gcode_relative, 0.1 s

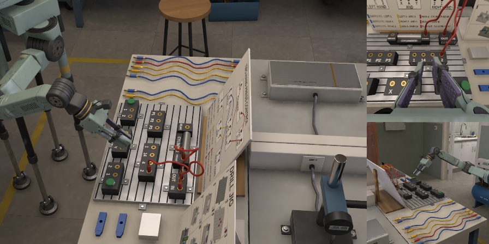R 827 -168 131, 59 38 -71, 56 -83 1, 20. Base. Camera 1672 -865 1199, -48 56 -68, 77 64 -2

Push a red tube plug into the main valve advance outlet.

G91 G1 X-18.4 Y21.7 Z-0.9 A-2.5 B3.3 C-0.3 S19.9
